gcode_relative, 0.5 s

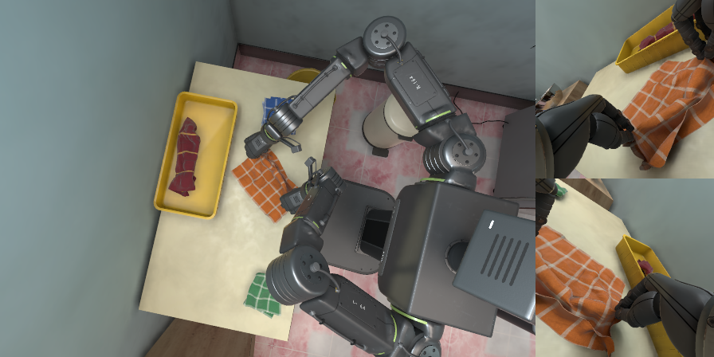R 516 -144 51, 2 2 -100, 69 72 3, 0, tips 13 36 104, 18 42 105, 6 42 105, -10 38 102, -23 40 92. L 383 -33 51, 1 1 -100, -72 -69 -2, 0, tips 11 -35 104, 18 -44 106, 2 -42 105, -11 -38 102, -23 -40 92. Base. Camera 443 -5 995, 2 -7 -100, -96 -27 0

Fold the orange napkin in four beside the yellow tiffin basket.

T1 G91 G1 X4.7 Y4.7 Z23.2 A1.1 B-1.4 C-7.0 S0.0
T2 G91 G1 X26.7 Y24.4 Z23.9 A1.4 B-1.3 C-9.5 S0.0
